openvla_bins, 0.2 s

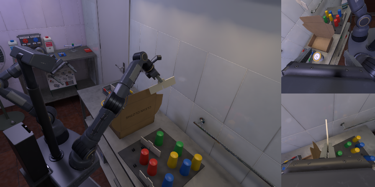R 130 -88 1161, 60 53 60, 29 56 -78, 3. L -485 -110 1192, 70 67 26, -54 73 -41, 110. Base. Camera 1982, 6 -82 -57

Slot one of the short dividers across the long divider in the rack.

121 109 120 131 121 116 0 128 128 128 128 128 128 255 128 128 128
